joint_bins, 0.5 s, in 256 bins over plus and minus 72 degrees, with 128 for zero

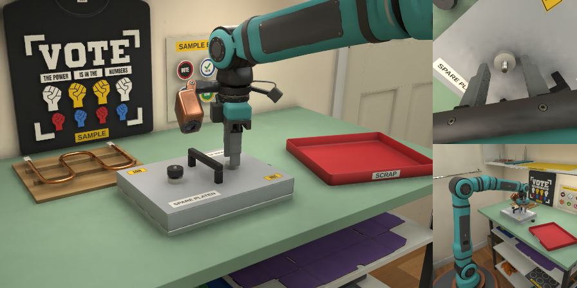R joints -4 3 103 0 73 -64, 679 41 75, 0 0 -100, -93 37 0, 43. Camera -69 590 432, 78 -53 -34, -56 -83 2

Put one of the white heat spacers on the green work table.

128 128 129 128 127 128 99
